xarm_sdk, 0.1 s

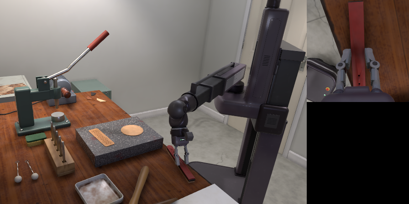R 269 771 28, -23 39 -89, 86 51 0, 24. Camera 244 1585 589, 17 -91 -38, -98 -21 7
arm.set_servo_cartesian([269.1, 770.5, 27.7, -179.9, -26.7, 120.7])
arm.set_gripper_position(290)

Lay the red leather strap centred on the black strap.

arm.set_servo_cartesian([269.1, 770.6, 27.6, -179.9, -26.6, 120.7])
arm.set_gripper_position(607)
